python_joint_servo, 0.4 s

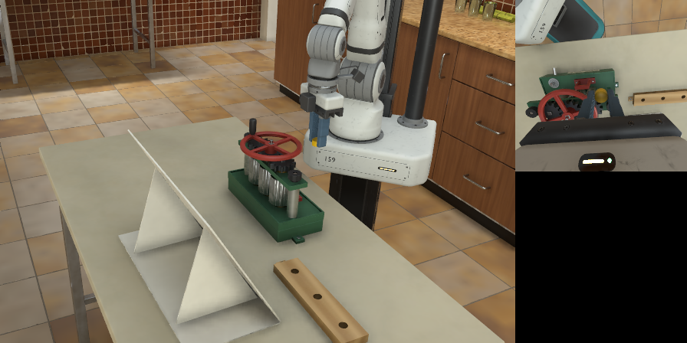R joints 7 0 134 0 46 37, 384 -40 227, 0 0 -100, 70 71 0, 23. Torso joints 510. Base. Camera 1589 195 776, -84 -26 -47, -32 95 4
arm.servo_j([0.125, -0.004, 2.345, 0.005, 0.804, 0.653])
arm.gripper.move(0.023)
torso.move(0.510)
base.move(0.000, 0.000, 0.000)

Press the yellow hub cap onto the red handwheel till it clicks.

arm.servo_j([0.375, 0.008, 2.306, -0.005, 0.832, 0.410])
arm.gripper.move(0.000)
